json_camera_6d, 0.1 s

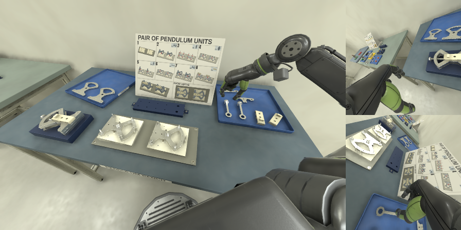R 242 -83 494, 6 62 78, -90 -30 32, 19, tips 15 23 125, 15 71 126, 6 44 74, -10 40 66, -21 39 59. L -584 51 260, 0 67 74, 57 61 -55, 80, tips 15 1 124, 24 -95 125, 7 -94 125, -10 -40 66, -22 -39 60. Base. Camera 407, 0 -68 -73
{"right": {"position": [0.242, -0.083, 0.494], "rotation": [-0.432, 0.720, -0.543, -0.900, -0.302, 0.315], "gripper": 0.019, "thumb": [0.015, 0.023, 0.125], "index": [0.015, 0.071, 0.126], "middle": [0.006, 0.044, 0.074], "ring": [-0.010, 0.040, 0.066], "little": [-0.021, 0.039, 0.059]}, "left": {"position": [-0.584, 0.051, 0.260], "rotation": [0.824, -0.421, 0.379, 0.567, 0.609, -0.555], "gripper": 0.080, "thumb": [0.015, 0.001, 0.124], "index": [0.024, -0.095, 0.125], "middle": [0.007, -0.094, 0.125], "ring": [-0.010, -0.040, 0.066], "little": [-0.022, -0.039, 0.060]}, "base": [0.000, 0.000, 0.000]}

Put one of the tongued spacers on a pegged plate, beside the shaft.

{"right": {"position": [0.294, -0.098, 0.517], "rotation": [-0.312, 0.733, -0.604, -0.949, -0.209, 0.236], "gripper": 0.019, "thumb": [0.015, 0.023, 0.125], "index": [0.015, 0.071, 0.126], "middle": [0.006, 0.044, 0.074], "ring": [-0.010, 0.040, 0.066], "little": [-0.021, 0.039, 0.060]}, "left": {"position": [-0.584, 0.051, 0.260], "rotation": [0.824, -0.420, 0.380, 0.567, 0.609, -0.555], "gripper": 0.080, "thumb": [0.015, 0.001, 0.124], "index": [0.024, -0.096, 0.125], "middle": [0.007, -0.094, 0.125], "ring": [-0.010, -0.040, 0.066], "little": [-0.021, -0.039, 0.059]}, "base": [0.000, 0.000, 0.000]}
